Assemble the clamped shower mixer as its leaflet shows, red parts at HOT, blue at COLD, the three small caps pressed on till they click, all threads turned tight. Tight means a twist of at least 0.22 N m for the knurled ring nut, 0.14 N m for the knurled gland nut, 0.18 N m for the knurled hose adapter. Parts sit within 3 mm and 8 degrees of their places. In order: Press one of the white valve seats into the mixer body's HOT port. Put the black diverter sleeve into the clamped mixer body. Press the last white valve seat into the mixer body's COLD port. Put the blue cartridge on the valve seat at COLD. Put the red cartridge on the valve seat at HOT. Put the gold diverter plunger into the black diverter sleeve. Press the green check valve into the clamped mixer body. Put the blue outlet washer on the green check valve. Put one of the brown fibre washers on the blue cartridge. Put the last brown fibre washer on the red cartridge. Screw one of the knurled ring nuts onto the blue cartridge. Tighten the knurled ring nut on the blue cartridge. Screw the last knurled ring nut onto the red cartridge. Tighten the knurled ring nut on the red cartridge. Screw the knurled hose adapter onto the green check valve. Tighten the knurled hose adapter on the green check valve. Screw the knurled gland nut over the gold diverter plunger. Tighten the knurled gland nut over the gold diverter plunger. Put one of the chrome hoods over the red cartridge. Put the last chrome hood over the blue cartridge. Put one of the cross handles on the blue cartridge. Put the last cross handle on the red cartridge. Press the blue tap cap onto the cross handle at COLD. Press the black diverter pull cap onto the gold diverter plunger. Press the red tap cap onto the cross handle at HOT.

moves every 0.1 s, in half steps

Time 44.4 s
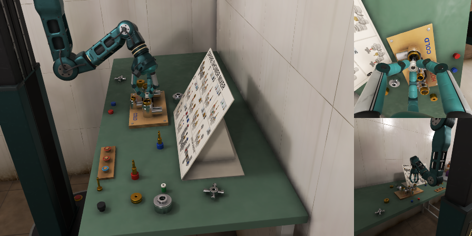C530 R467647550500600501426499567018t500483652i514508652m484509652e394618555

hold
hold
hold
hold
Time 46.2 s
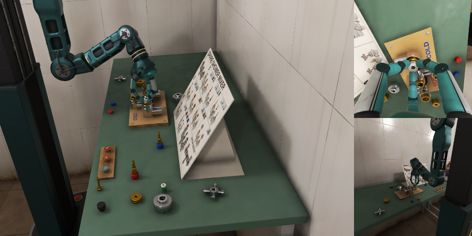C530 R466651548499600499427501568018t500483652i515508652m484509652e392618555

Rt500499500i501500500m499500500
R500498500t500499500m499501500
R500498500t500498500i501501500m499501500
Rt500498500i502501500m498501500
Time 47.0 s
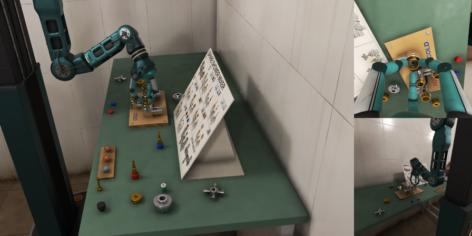C530 R466651549500600499427501568030t500477652i520512653m479512652e392618555

hold
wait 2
R504488488500504500500
R508478470500510500500
R516484442500520500500
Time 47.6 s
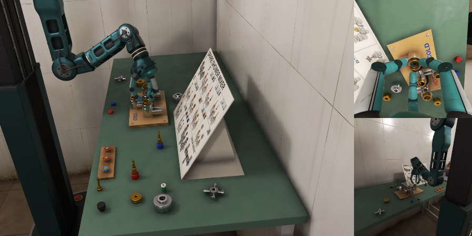C530 R467649546500600499429501570031t500476652i521512653m479512652e394618555

R523496418500528500500
R527504403500532500500
R529508396500532500500
R529508396500530500500
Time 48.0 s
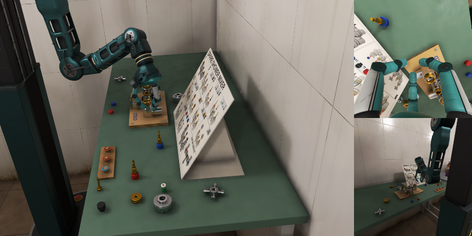C530 R472649526499600500446500584031t500476652i521512653m479512652e404617553

R529506396499528498500
R527506400499524498500
R526506408499522498500
R520506427499516498500
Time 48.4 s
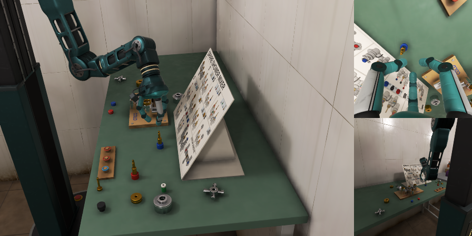C530 R478650505500600501463499593031t500476652i521512653m479512652e415615545

R514504451497510500500
R507502475
hold
R500500500500500500500
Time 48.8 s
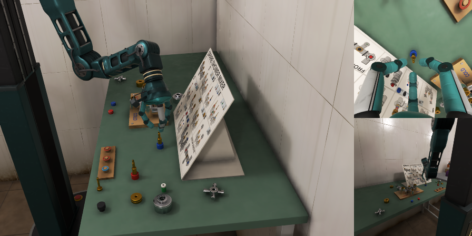C530 R480651498500600500467500595031t500476652i521512653m479512652e418614542

hold
R500500500
R500504500
R500520503
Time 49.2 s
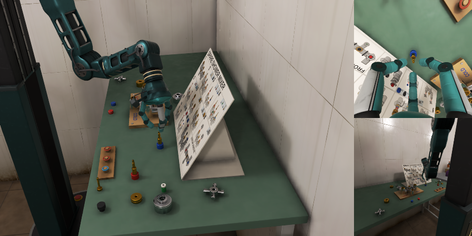C530 R480651498500600500468500595031t500476652i521512653m479512652e418614542

R498538504
R497552502
R500556500499502498500
R500544500
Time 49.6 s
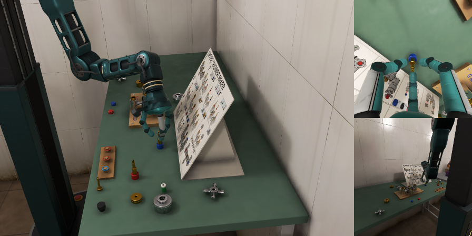C530 R480661498500600500468500595031t500476652i521512653m479512652e416614544

R500528500
R500514500
hold
hold
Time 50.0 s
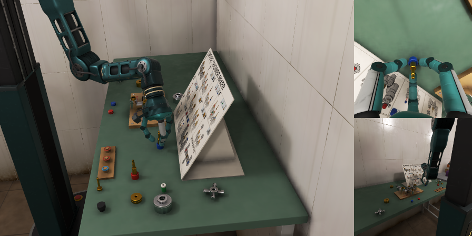C530 R480665498500600500468500595031t500476652i521512653m479512652e415615544

hold
Rt500504500i495497500m504498500
hold
Rt500504500
Rt500504500i495497499m504498500
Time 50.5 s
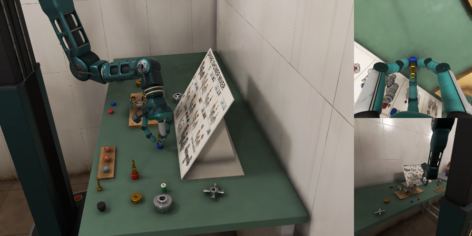C530 R480665498500600500468500595023t500480652i517510653m482510652e415615544

Rt500504500i495497499m504498500
Rt500504500i495497500m504498500
Rt500504500i496498500m504498500
Rt500504500i496498500m504498500
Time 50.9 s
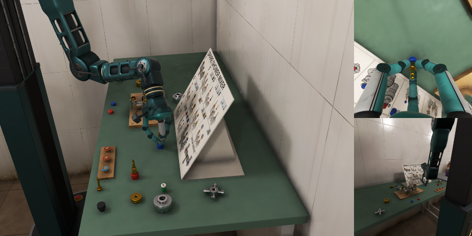C530 R480665498500600500468500595013t500484652i512507653m486508652e415615544

Rt500504500i498499500m504498500
Rt500501500m501500500
Rt500505497i493496496m506496496
Rt500509495i487492492m512493493
hold
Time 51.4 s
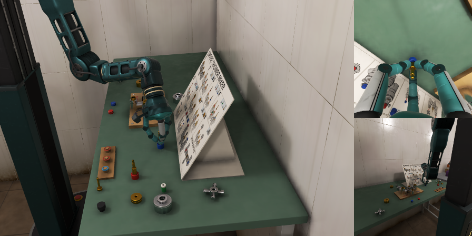C530 R480665498500600500468500595009t500486652i510506652m488507652e415615544

Ri489493493
R498492501
R498476504500498500500m510494494
R496464518500496500500
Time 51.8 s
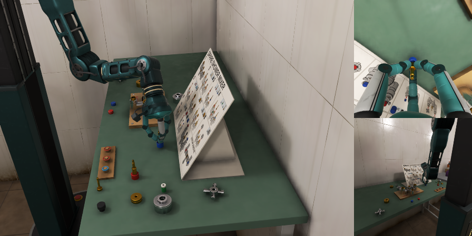C530 R479664498500600500468500595009t500486652i510506652m489507652e415615544

R491458539500492500500
R484458563500486500500
R477460582501482502500t500509496m511494494
R476462591501478502500t500510495i487492492m513493493
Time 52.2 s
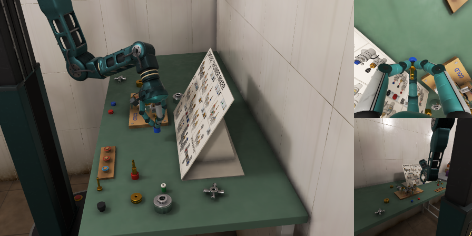C530 R476654511500600500459501591009t500486652i510506652m489507652e409616549

R476462593501476502500t500512494i485491491m514492491
R476464593501474502500m515491491
R476464593501472502500
R476468591501470502500
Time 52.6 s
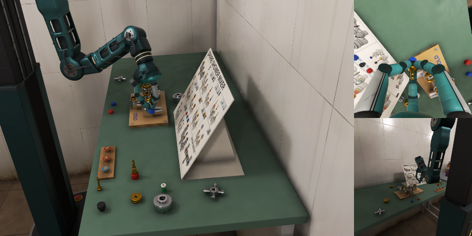C530 R471646531500600499442501582008t500487652i510506652m489506652e402618554

R476474588503470500500
R480484576503474500500
R483494556501480502500
R492498533501488502500
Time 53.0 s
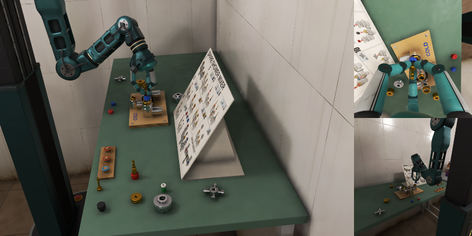C530 R466642547500600499428501569008t500487652i510506652m489506652e397618555

R498500514503494500500t500510495i487492492m512493493
Rt500508496i490494494m510494494
Ri490493494
hold
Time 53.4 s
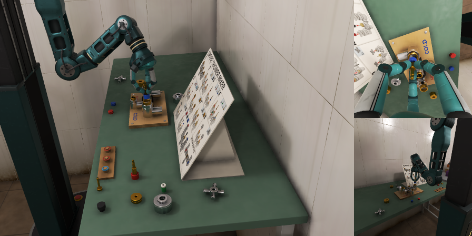C530 R466642549500600500426500568009t500486652i510506652m489507652e396618555

R500502500
R498506501496500498500
R497510502
R498512501
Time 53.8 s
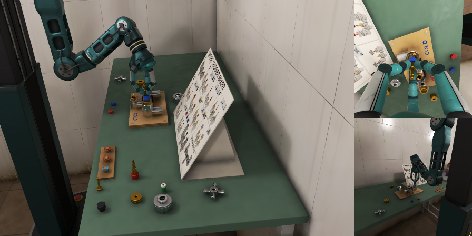C530 R466644549501600498426502567009t500486652i510506652m489507652e395618555

R500514500
R500514500
R500514500
R500514500
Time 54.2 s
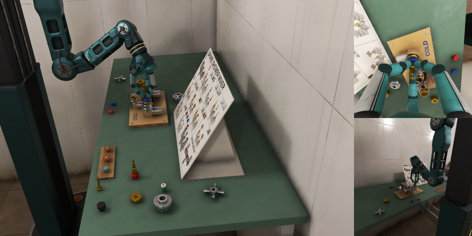C530 R466647549501600498426502567009t500486652i510506652m489507652e393618555

R500510500
hold
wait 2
Rt500504498i495496497m505497497
Rt500500499i499500500m501500500
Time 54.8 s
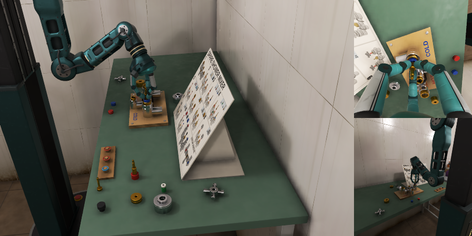C530 R466648549501600498426502567009t500486652i510506652m488507652e393618555

R500498500t500499500i501500500m499500500
Rt500499500i501501500m499501500
Rt500498500i502501500m498501500
Rt500497500i502501500m498501500
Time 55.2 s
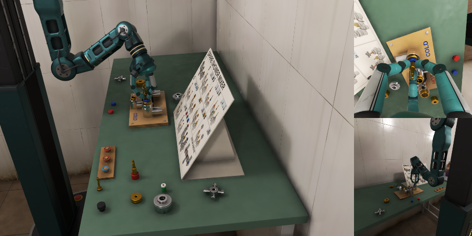C530 R466648549501600498426502567014t500484652i512507652m486508652e393618555

Rt500494500i507504500m495503500
Rt500496500
Rt500497500
hold
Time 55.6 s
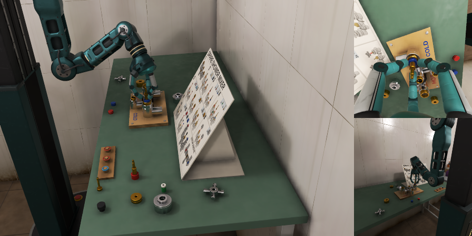C530 R466648549501600498426502567024t500479652i518510652m482510652e393618555

hold
hold
R500482500
R499462498
R501442494500502500500
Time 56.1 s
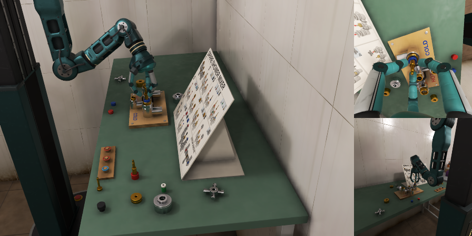C530 R465644549501600498426502568026t500479652i519511653m482511652e395618555

R500432486500506500500
R498448462500514500500
R498474438500524500500
R497500409501534502500
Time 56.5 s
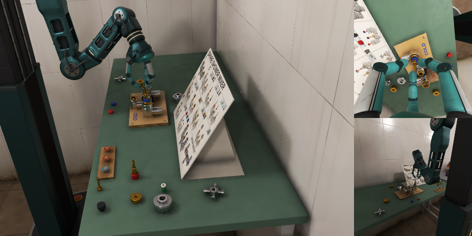C530 R465633541501600499434502575026t500479652i519511653m482511652e402618555

R497516389501540502500
R496526380498542501500
R496528377497542500500
R495528376497540500500
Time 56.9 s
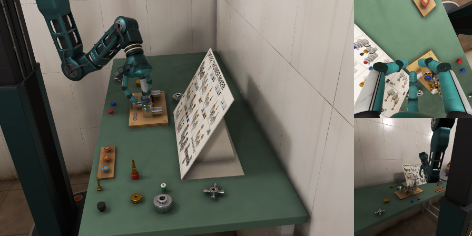C530 R464638516500600499459501591026t500479652i519511653m482511652e405617550

R495526376500538500500
R495528376500534500500
R497528375497530500500
R497528375497528500500
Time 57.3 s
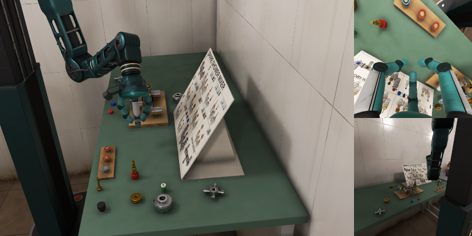C530 R463644489500600500484500599026t500479652i519511653m482511652e412615541

R496526377497526500500
R496524387497522500500
R497524402497516500500
R498520428497512500500
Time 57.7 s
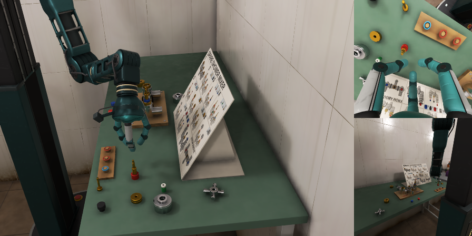C530 R462648467500600500499500600026t500479652i519511653m482511652e419610528

R501516453497508500500
R501508477
hold
R500500500500500500500
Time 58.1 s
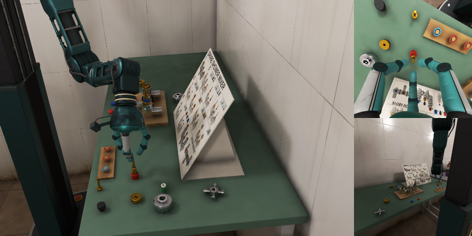C530 R462651458500600500504500600026t500479652i519511653m482511652e420608524

hold
hold
R501512502
R502526503
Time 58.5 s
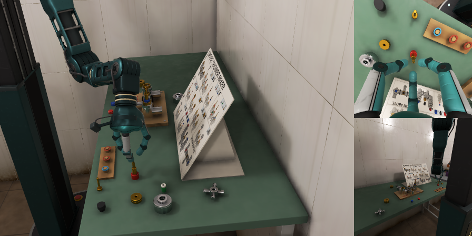C530 R462651458500600500504500600026t500479652i519511653m482511652e420608524

R500542503
R500548503
R500544500
R500536500
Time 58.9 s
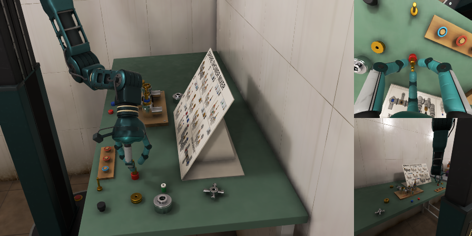C530 R462661459500600500504500600026t500479652i519511653m482511652e419609526

R500526500
R500518500
R500508500
hold
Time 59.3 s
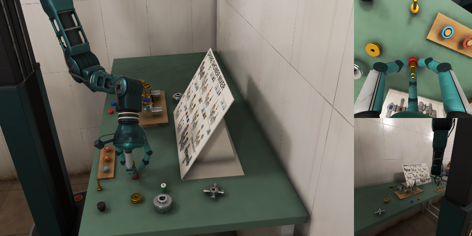C530 R462665459500600500504500600026t500479652i519511653m482511652e419609526

hold
Rt500504500i496497500m504498500
hold
Rt500504500i495497500m504498500
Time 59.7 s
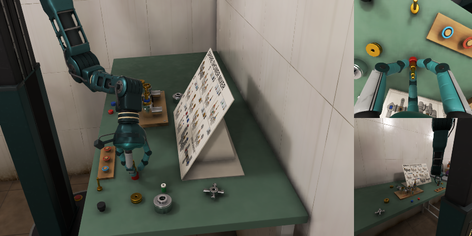C530 R462665459500600500504500600019t500482652i515509653m484509652e419609526

Rt500504500i495497500m504498500
Rt500504500i495497500m504498500
Rt500504500i495497500m504498500
Rt500504500i495497500m504497500
Rt500502499i496498498m503498498
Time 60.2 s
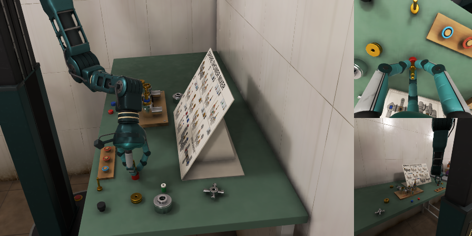C530 R462665459500600500504500600011t500486653i511507654m488507653e419609526

Rt500507496i490494493m509495494
Rt500511494i484491489m515491490
R500490500t500513493i483490489m516491490
R500474503t500512494i484491490
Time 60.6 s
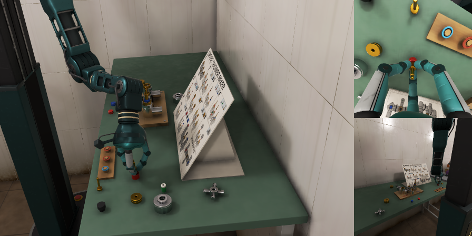C530 R462665459500600500504500600008t500487652i510506652m489506652e419609526

R500460517500498500500
R501452539500494500500t500508496i489494493m510494494
R500450569500488500500
R501454598500484500500t500509495i487493492m512493493
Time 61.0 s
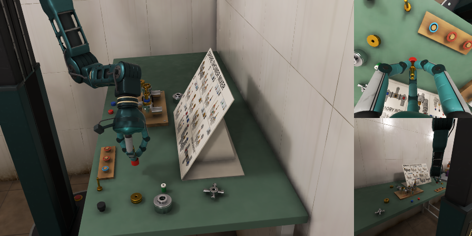C530 R462655467500600499499501600009t500487652i510506652m489506652e417611531

R502458616500480500500t500510495i486492491m514492492
R500458625503476500500t500512494i484491490m515491491
R500456625503472500500
R502456624503470500500
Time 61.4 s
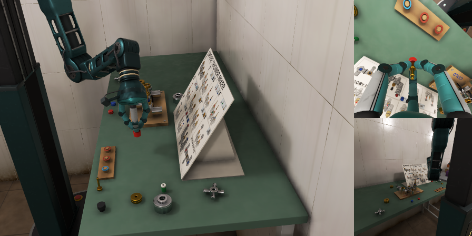C530 R462645493501600499482501598008t500487652i510506652m489506652e409616544

R502458624501468502500
R500458625501464502500
R500456625503462500500
R500456625503458500500
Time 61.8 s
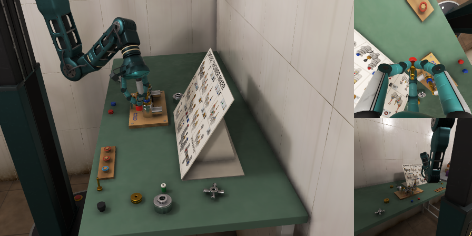C530 R462636519501600499458502591008t500487652i510506652m489506652e404617552

R502458624503456500500
R502458624503452500500
R502474624504450502500
R502500621504452502500
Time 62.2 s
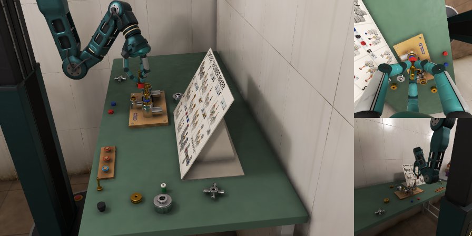C530 R462628546501600499429501571008t500487652i510506652m489506652e404617555

R502524621503452500500
R502542621503450500500
R502550616503454500500
R500550608503458500500
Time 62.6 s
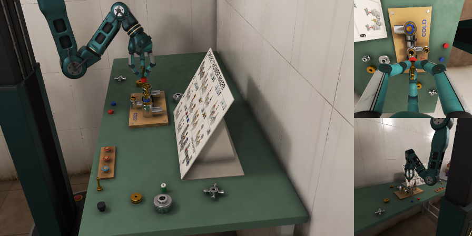C530 R463635571500600499409500542008t500487652i510506652m489506652e399618557

R501542588503466500500
R501530563502478499500
R502518540502486499500
Rt500510495i487492492m512492492
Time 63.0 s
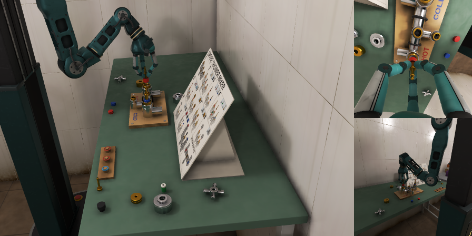C530 R463642586500600499403501524008t500487652i510506652m489506652e398618558

R500502503t500508496i489493494m511493494
Ri489493494m510493494
Ri489493494
R500502500
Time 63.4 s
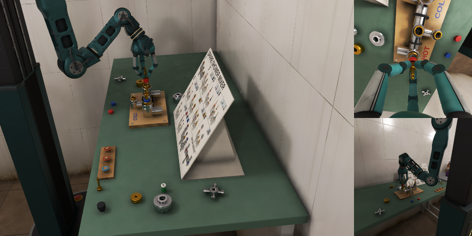C530 R463642586500600500403500524009t500487652i510506652m489506652e398618558

R500506500502500499500
R499510498
R499514498
R500516500
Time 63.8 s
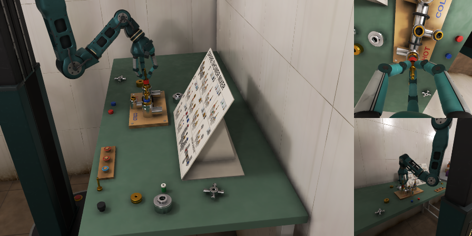C530 R462644586501600501403501524009t500487652i510506652m489506652e397618557

R500516500
R500516500
R500514500
R500510500
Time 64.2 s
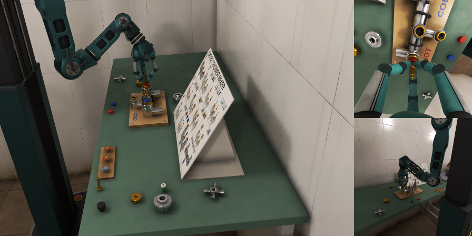C530 R462648586501600501403501524009t500487652i510506652m489506652e395618556

hold
R500500500
hold
hold
hold
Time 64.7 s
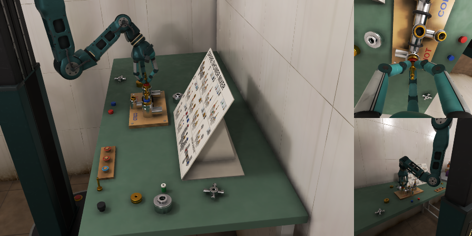C530 R462648586501600501403501524009t500486652i510506652m489507652e395618556

Rt500504498i494496497m505497497
Rt500500499i499500500m501500500
R500498500t500499500i501500500m499500500
Rt500499500i502501500m499501500
Rt500498500m498501500
Rt500497500i502501500m498501500
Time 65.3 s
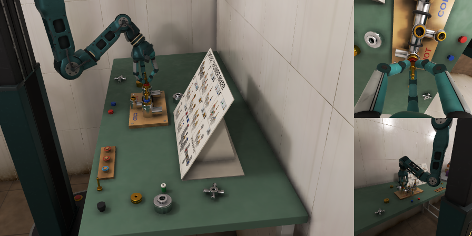C530 R462648586501600501403501524013t500484652i512507653m487508652e395618556

Rt500494500i506504500m495503500
Rt500496501
hold
Rt500499500
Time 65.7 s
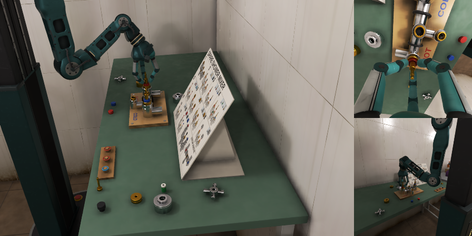C530 R462648586501600501403501524025t500479653i518510653m482510652e395618556

hold
hold
hold
R500482500
R499462498
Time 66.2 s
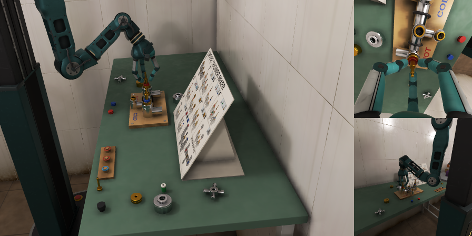C530 R462645586501600501403501524026t500479652i518511653m482510652e396618556

R498444494498502501500
R497436485498506501500
R495448465500512500500
R490472438500522500500
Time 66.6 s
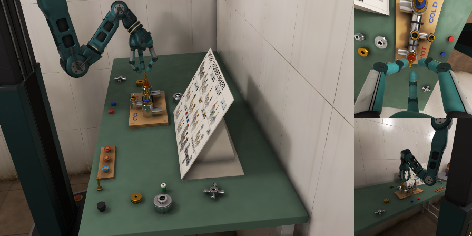C530 R462634580501600501405501530026t500479652i518511653m482510652e400618559

R484496408498534501500
R480510389498542501500
R477516381498548501500
R477518381500550500500
